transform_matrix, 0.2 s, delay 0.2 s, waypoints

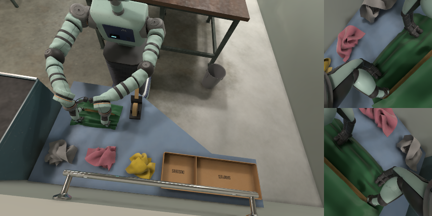R 661 -123 21, -47 0 -88, 88 0 -47, 34, tips 13 15 104, 17 61 105, 4 62 105. L 662 31 21, -47 0 -88, -88 -1 47, 35, tips 13 -14 105, 17 -60 105, 4 -62 105. Base. Camera 961 297 875, -44 5 -90, -12 99 11
right matrix: 0.000 0.881 -0.473 0.661 1.000 -0.003 -0.004 -0.123 -0.005 -0.473 -0.881 0.021; gripper: 0.034; thumb: 0.013 0.015 0.104; index: 0.017 0.061 0.105; middle: 0.004 0.062 0.105
left matrix: 0.005 -0.884 -0.468 0.662 -1.000 -0.005 -0.001 0.031 -0.001 0.468 -0.884 0.021; gripper: 0.035; thumb: 0.013 -0.014 0.105; index: 0.017 -0.060 0.105; middle: 0.004 -0.062 0.105
base: 0.000 0.000 0.000

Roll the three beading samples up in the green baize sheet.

right matrix: 0.001 0.934 -0.356 0.661 1.000 -0.002 -0.004 -0.124 -0.005 -0.356 -0.934 0.018; gripper: 0.035; thumb: 0.013 0.014 0.104; index: 0.018 0.063 0.105; middle: 0.003 0.063 0.105
left matrix: 0.006 -0.936 -0.351 0.661 -1.000 -0.006 -0.001 0.032 -0.001 0.351 -0.936 0.018; gripper: 0.030; thumb: 0.013 -0.019 0.105; index: 0.017 -0.061 0.105; middle: 0.004 -0.060 0.105
base: 0.000 0.000 0.001
